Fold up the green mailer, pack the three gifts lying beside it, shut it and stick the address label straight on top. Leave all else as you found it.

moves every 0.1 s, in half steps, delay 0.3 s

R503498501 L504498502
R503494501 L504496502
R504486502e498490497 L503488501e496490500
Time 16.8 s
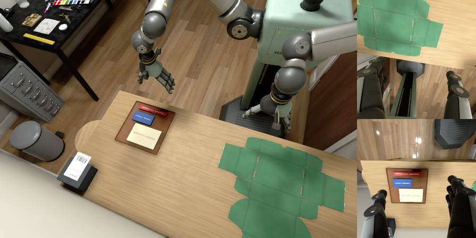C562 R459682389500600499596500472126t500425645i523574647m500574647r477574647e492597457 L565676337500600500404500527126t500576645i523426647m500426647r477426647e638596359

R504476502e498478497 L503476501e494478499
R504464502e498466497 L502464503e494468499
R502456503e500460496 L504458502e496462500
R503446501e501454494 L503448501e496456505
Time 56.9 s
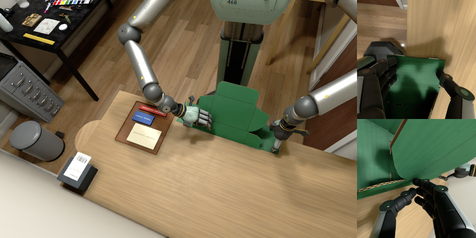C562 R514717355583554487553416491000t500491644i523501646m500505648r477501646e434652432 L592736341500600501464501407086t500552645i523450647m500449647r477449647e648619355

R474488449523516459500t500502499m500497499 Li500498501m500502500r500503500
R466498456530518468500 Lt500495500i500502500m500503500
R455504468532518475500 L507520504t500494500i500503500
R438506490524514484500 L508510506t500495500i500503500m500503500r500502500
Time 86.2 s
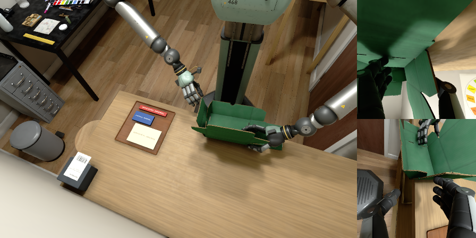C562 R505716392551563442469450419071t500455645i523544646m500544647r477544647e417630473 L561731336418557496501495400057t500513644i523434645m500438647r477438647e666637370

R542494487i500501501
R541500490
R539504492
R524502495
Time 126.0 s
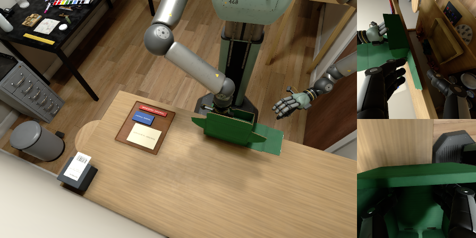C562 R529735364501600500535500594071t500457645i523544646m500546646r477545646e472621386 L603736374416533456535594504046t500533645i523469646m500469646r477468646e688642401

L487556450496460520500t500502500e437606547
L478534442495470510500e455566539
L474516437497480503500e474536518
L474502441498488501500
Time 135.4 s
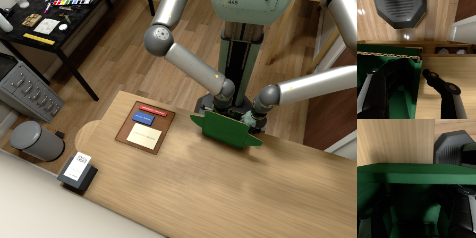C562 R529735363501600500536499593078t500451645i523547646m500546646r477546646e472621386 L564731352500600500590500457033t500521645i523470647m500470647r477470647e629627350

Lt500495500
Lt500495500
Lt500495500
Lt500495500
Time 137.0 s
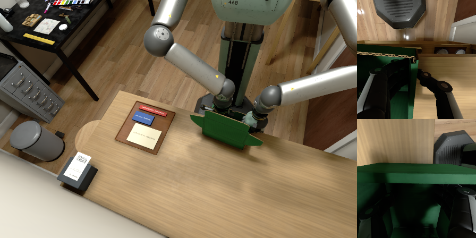C562 R529735363501600500535499594078t500451645i523547646m500546646r477546646e472621386 L566731351501600500590499457008t500504643i523479645m500479645r477479645e630627350

Lt500481489m500507499
hold
L492500502t500480488m500507498r500507498
L496506501i500507498
L498512501
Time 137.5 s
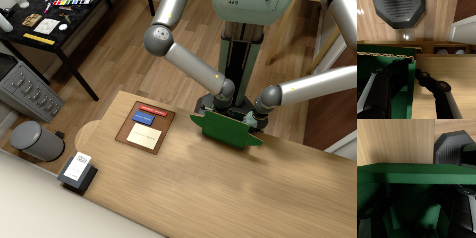C562 R529735363501600500535499594078t500451645i523547646m500546646r477546646e472621386 L566731351501600500590499457004t500503643i523481645m500481646r477481645e630627350

L498518501m500508497r500508498
L498518501t500481489
Li500509498m500509498r500509498
hold
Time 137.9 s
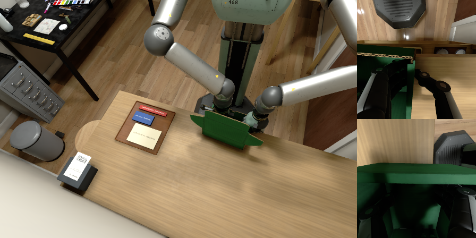C562 R529735364501600500535499594078t500451645i523547646m500546646r477546646e472621386 L566732351500600500590500456004t500502642i523480645m500480645r477480645e631628351

hold
R497520509 L498512501t500491495i500505499m500505499r500505499
R497516509 L499510502t500501500i500501500m500501500r500501500
L499506502i500499500m500500499r500499500
L501502502m500499500
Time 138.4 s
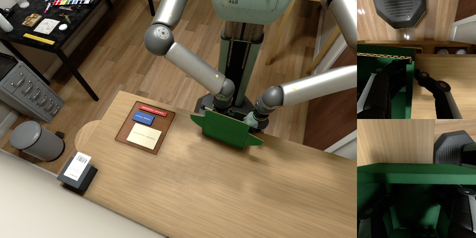C562 R529735364501600500535499594078t500451645i523546646m500546646r477545646e472621386 L566732351499600500590501456004t500501642i523480645m500480645r477480645e631628351

L501496504t500500499i500499500m500499500r500499500
L501488504t500501500i500499500m500499500r500499500
L501454504t500505500i500495500m500495500r500495500
L501418502501502502500t500516501i500489500m500489500r500489500
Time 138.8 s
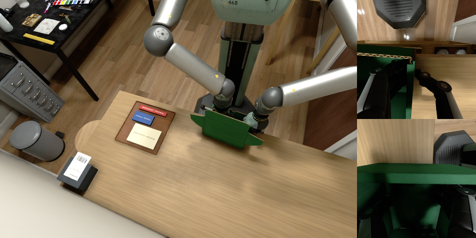C562 R529735364501600500535499594078t500451645i523546646m500546646r477545646e472621386 L566732351500600500590500457008t500504643i523478645m500478645r477478646e631628351

L504412499502508508500t500522502i500487501m500487501r500487501
L511426496504516513500t500524502i500486501m500487501r500487501e553458509
L520450492506526521500t500521502i500487501m500488501r500488501e580468522
L527468485507538529500t500518500i500488500m500488500r500488500
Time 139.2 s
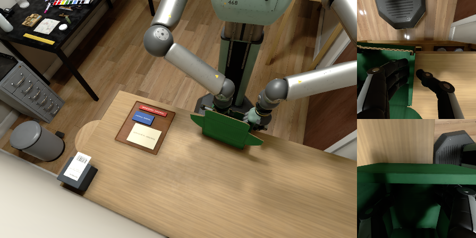C562 R529735364501600500535499594078t500451645i523546646m500546646r477545646e472621386 L567718351497600500589503454028t500515644i523469646m500469646r477469646e636621351

L529480485503546530500t500515500i500488500m500488500r500488500
L528484487498548528500t500514500i500488500m500488500r500488500
L524486489493548525500t500513500i500488500m500488500r500488500
L522488489490546522500t500513500i500488500m500488500r500488500
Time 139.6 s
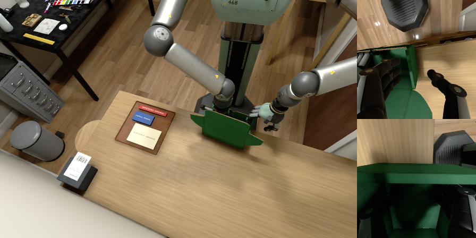C562 R529735364501600500535499594078t500451645i523546646m500546646r477545646e472621386 L572710349479598507572520434065t500537645i523454647m500455647r477455647e654616357

L522488489487546521500t500513500i500489500m500488500r500488500
L524488489486548521500t500513500i500489500m500488500r500489500
L524488489485550519500t500512500i500491500m500489500r500490500
L524488489483550520500t500513500i500489499m500489499r500492500
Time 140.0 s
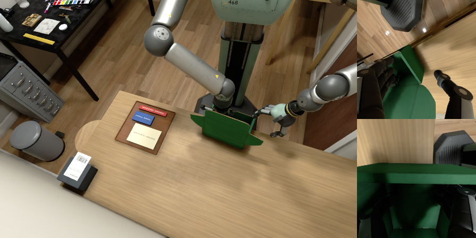C562 R529735364501600500535499594078t500451645i523546646m500546646r477545646e472621386 L577707346465593511540525412094t500551645i523440647m500440647r477440647e666615364

L521488487484550522500t500511500i500489497m500490497r500489497
L521488487486548521500t500512500i500488495m500489495r500488495e514488510
L517490486485546519500t500507501e507492504
L512492486487542519500t500506500i500496498m500496498r500496498e501494502
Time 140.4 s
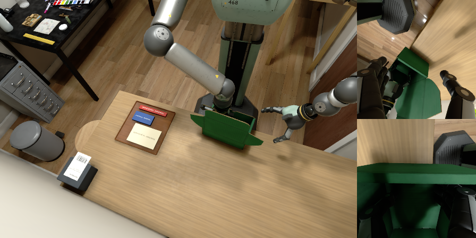C562 R529735364501600500535499594078t500451645i523546646m500546646r477545646e472621386 L582704343456588515501517402122t500565645i523426646m500426646r477428647e673615370

L507496481489540520500t500504499m500499500e492502494
L494498473491536524500t500503499i500501501m500502501r500502501
L468512470497526526500i500502502m500503502
L443522471503512524500i500503502m500503502r500503502
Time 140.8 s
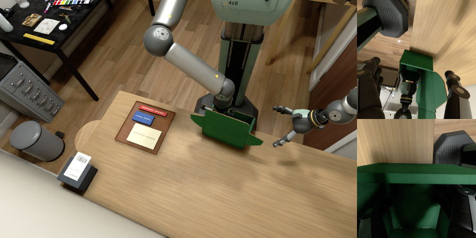C562 R529735364501600500535499594078t500451645i523546646m500546646r477545646e472621386 L585702340448583522468506405126t500574645i523419642m500419642r477419643e673613370

R494516508 L426522498505504515500i500504502m500503502r500503502
L425516527m500503502r500503502
L452506527501498502500i500503502m500503502r500503502
L483500512i500503502m500503502r500503502
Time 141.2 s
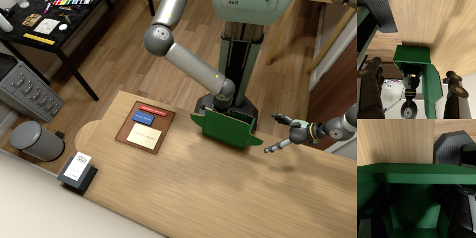C562 R529735364501600500535499594078t500451645i523546646m500546646r477545646e472621386 L574706335439573530456500410126t500576645i523421644m500422644r477422644e665618364

L497498503m500503501
L499500502i500502501
L499500504r500501500
L507500517i500501500
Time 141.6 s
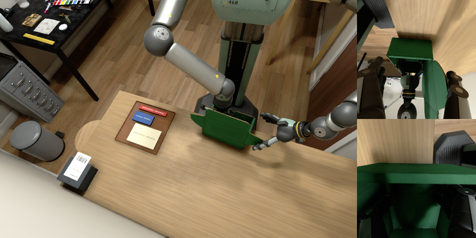C562 R529735364501600500535499594078t500451645i523546646m500546646r477545646e472621386 L568707338438573530457500410126t500576645i523425646m500425647r477425647e664620363

L514500533
L519500540
L517498543
L509498543t500499501
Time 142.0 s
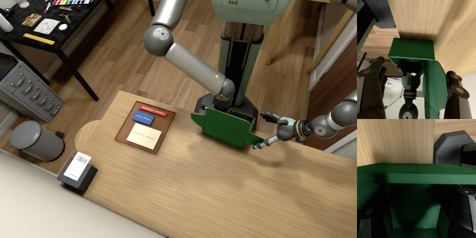C562 R529735364501600500535499594078t500451645i523546646m500546646r477546646e472621386 L570707341438573530457500410126t500576645i523426647m500426647r477426647e666620365

L503498543t500498501
L494498542500500500500
L486498542t500495502
L477498541e497500497
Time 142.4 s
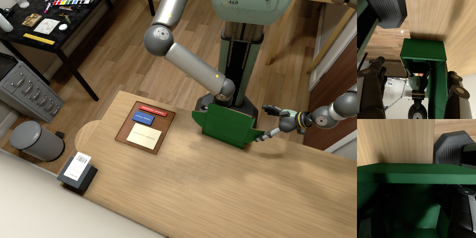C562 R529735364501600500535499594078t500451645i523546646m500546646r477545646e472621386 L573707350438573529457500410126t500579644i523426647m500426647r477426647e672620370

L471498536t500495502
L465498530t500495502
L459498523t500495502
L454498514t500495502
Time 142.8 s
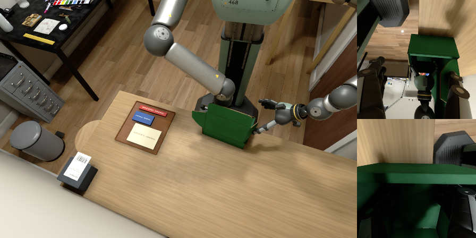C562 R529735364501600500535499594078t500451645i523546646m500546646r477545646e472621386 L569707358438573529457500409126t500577644i523426647m500426647r477426647e672620370

L454500506
L455500495
L459498488
L463498480t500500501
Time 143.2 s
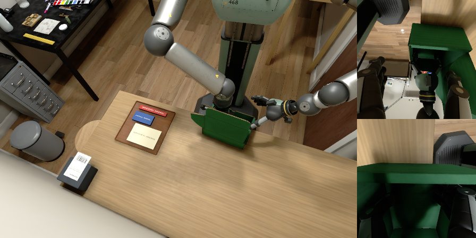C562 R529735364501600500535499594078t500451645i523546646m500546646r477545646e472621386 L561707361438573529457500410126t500573646i523426647m500426647r477426647e668622367

L472498477t500501500
L508500498t500502499
L545500516t500503498
L566500517t500504498
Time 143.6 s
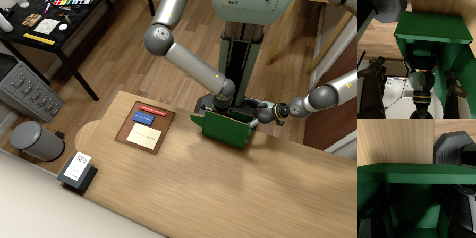C562 R529735364501600500535499594078t500451645i523546646m500546646r477546646e472621386 L553707357438573530457500410126t500572647i523426647m500426647r477426647e661624362

L567498507t500504498
L563500487t500504498e532480524
L555500475t500502499e522482516
L533500479
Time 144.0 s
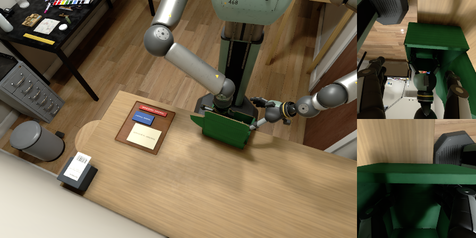C562 R529735364501600500535499594078t500451645i523547646m500546646r477546646e472621386 L565707359438573529457500410126t500574645i523426647m500426647r477426647e671622369

hold
hold
hold
hold
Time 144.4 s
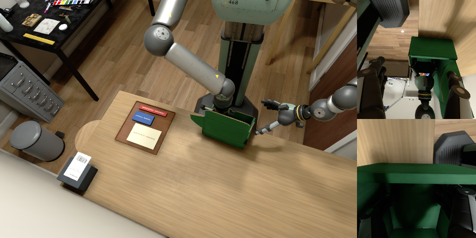C562 R529735364501600500535499594078t500451645i523547646m500546646r477546646e472621386 L573707355438572530457500410126t500576644i523426647m500426647r477426647e674619371

hold
L476498518
L454498533
L437498532
L433498520
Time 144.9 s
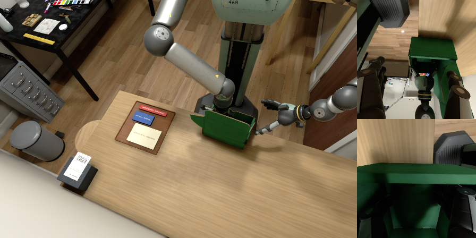C562 R529735364501600500535499594078t500451645i523547646m500546646r477546646e472621386 L573707355438573529457500410126t500576644i523426647m500426647r477426647e673620371

L439498504t500499501
L449498491
L459498481
L468500476
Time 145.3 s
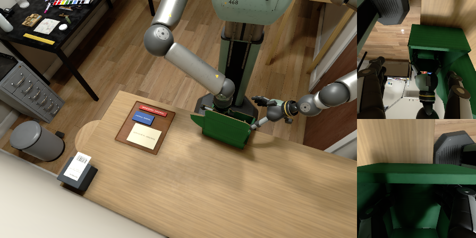C562 R529735364501600500535499594078t500451645i523547646m500546646r477546646e472621386 L560707361438573530457500410126t500576644i523426647m500426647r477426647e666623366

L481500485
hold
hold
Lt500502499
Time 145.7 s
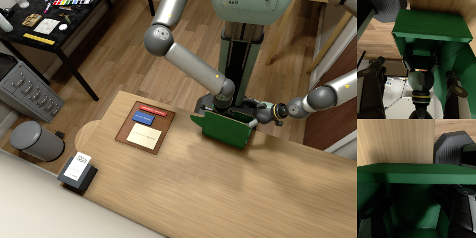C562 R529735364501600500535499594078t500451645i523547646m500546646r477546646e472621386 L552707356438573530457500410126t500574646i523426647m500426647r477426647e660624362

hold
L503498503t500503498
L524498516
L548500527
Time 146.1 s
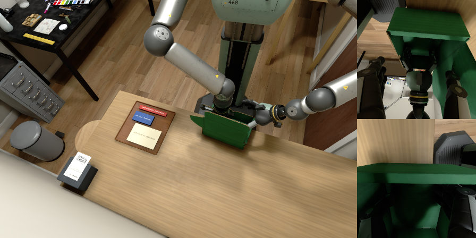C562 R529735364501600500535499594078t500451645i523547646m500546646r477546646e472621386 L552707356438573530457500410126t500574646i523426647m500426647r477426647e660624362

L565500522
L570500502t500502499e546484534
L566500482t500501500e532480524
L558500470t500499501
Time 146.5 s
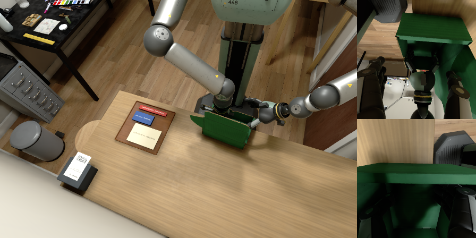C562 R529735364501600500535499594078t500451645i523547646m500546646r477546646e472621386 L559707360438573529457500410126t500576645i523426647m500426647r477426647e668622367

L535498477
hold
hold
L497500503
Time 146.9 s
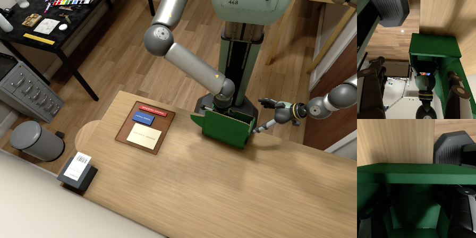C562 R529735364501600500535499594078t500451645i523547646m500546646r477546646e472621386 L573707355438573529457500410126t500577644i523426647m500426647r477426647e674619372

hold
R496514507 L498500501502498499500t500498500i500502500m500502500r500502500
R499510504499504502500t500498500i500503500m500503500r500504500 L503500495511492501500t500495500i500505500m500505500r500505500
R502504499499510502500t500492500i500509500m500509500r500510500 L505500490520488502500t500492500i500508500m500508500r500508500
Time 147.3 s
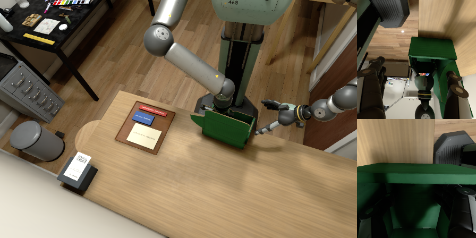C562 R529735364501600500535499594078t500451645i523547646m500546646r477546646e472621386 L573707355438573530457500410126t500576645i523426647m500426647r477426647e674619372

R505500496499512502500t500489500i500512500m500511500r500512500 L509500487523484501500t500490500i500510500m500510500r500510500
R506494494499512502500t500488500i500511500m500511500r500513500 L509500487523484501500t500490500i500511500m500510500r500510500
R505494496498508501500t500488499m500510500r500514500 L509500489524484503500t500492500i500511500m500511500r500510500
R502496499498504501500t500489498m500509499r500513499 L510500491524484503500t500493500i500511500m500511500r500511500
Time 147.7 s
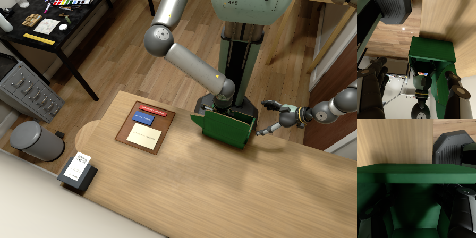C562 R529735363501600500538499592084t500449645i523551647m500550647r477548646e473622386 L574707353435569532463509408118t500569646i523433647m500433647r477433647e674620372

Rt500490498i500504500m500508499r500512499 L510502491523482501500t500494499i500511500m500511500r500511500
Rt500489497i500503499r500512497 L507502489523482501500t500494499i500511500m500511500r500511500
Ri500503499m500508498r500512497 L503502491523484499500t500493499i500511500m500511500r500511500
R498498501t500487497r500512497 L502502493523484499500t500492500i500511500m500511500r500511500
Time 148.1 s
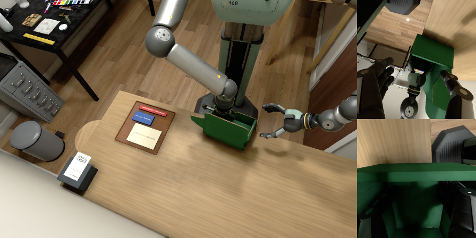C562 R530734362500600500543500590097t500443646i523558647m500557647r477555648e473622386 L576708350430562536474525407095t500560646i523447647m500447647r477446647e674623372

R496498499t500486496r500513497 L500502494522484497500t500491500i500512500m500512500r500511500
R495498497500498500500t500485496 L500504494524482497500t500490500i500512500m500512500r500512500
R494498494t500484495r500513496 L494506495529476493500t500489500i500505500m500505500r500510500
R490500488500498500500t500483495m500508497r500513496 L491510497536470489500t500490500i500505500m500505500r500505500
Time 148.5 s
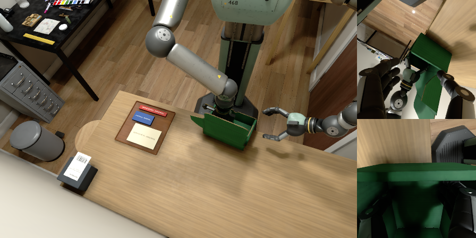C562 R530734362500600500543500590097t500443646i523559647m500558647r477557648e473622386 L577708348426556537484539409078t500553645i523458647m500458647r477458647e674624372

R487500485500498500500t500482495r500514496 L482510497537468484500t500490500i500504500m500504500r500504500
R484498482500496500500t500481494i500503499r500515495 L477512501536470481500t500490500
R484498482500496500500 L473514502535470479500t500498499m500502499r500503499
R484498482t500481494m500510497r500516495 L473516502536470481500t500491498i500506499m500506499r500506499
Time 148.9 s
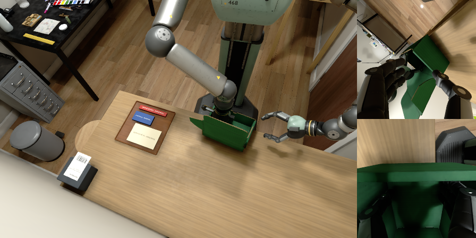C562 R528734360500600500541500591098t500442646i523559647m500558647r477557648e473621386 L576710346422552535506562422055t500541645i523468647m500468647r477469647e673628373

R486498481500496500500t500481494 L471520501538470480500t500498500i500500499m500501500r500500499e479516487
R486498481m500511497r500517494 L468524499539468478500t500499500i500500499r500499500
R486498481498496501500t500480494i500504499r500518494 L468524497539466478500t500498500i500498500m500498500
R485498484m500512497r500519494 L470524497536468481500t500498500
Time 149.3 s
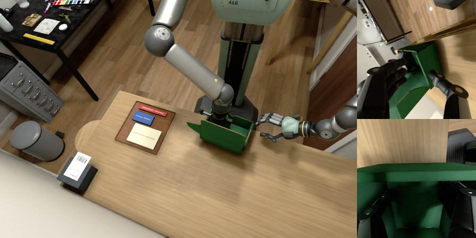C562 R525734355500600500539500592098t500441645i523559647m500557647r477556648e473620386 L571713346422554533531578446043t500534644i523473647m500473646r477474646e670632372

R491498492499498498500 L481514500521482487500m500499500r500499500
Rt500479493m500513497r500520494 L492504502507494496500
Rr500521494
hold
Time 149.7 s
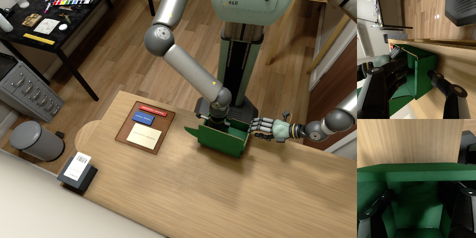C562 R522734351499600500537500593098t500441646i523559647m500557647r477556647e473620386 L564719345424557530552582477043t500532645i523472646m500472646r477472646e666636370

Rt500478493m500513497r500522494
Ri500504499r500522493
R497500503
Rt500477492m500513496
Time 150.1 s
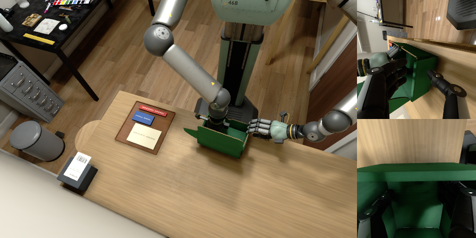C562 R522734351500600500537500593099t500442646i523559646m500559647r477557648e473620386 L564719345424557530553582479042t500531645i523472646m500471647r477471646e666636370

Ri500504500r500522492
Rt500476492 L499498502
Rr500523492
hold
Rt500497499i500498500m500502499r500504498 L501506498500502500500
Rt500505499i500494499m500496499r500496499 L504522486500508500500
Rt500509499i500491499m500492499r500492499 L504528486500510500500
